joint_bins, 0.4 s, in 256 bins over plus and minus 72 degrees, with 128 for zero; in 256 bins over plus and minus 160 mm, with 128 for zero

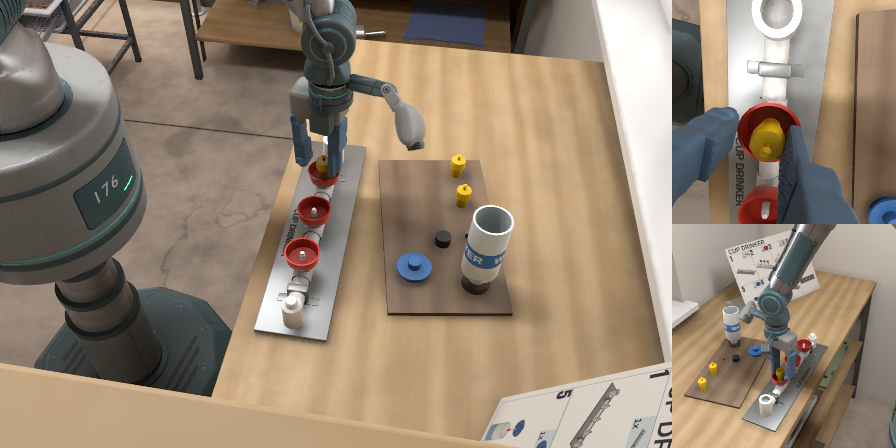R joints -17 39 114 -1 26 110, 504 143 93, 0 0 -100, 100 -4 0, 37. Torso joints 266. Base. Camera 763 -561 795, -22 62 -75, 94 33 0

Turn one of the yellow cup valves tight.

125 128 128 128 128 47 106 128 128 128 128
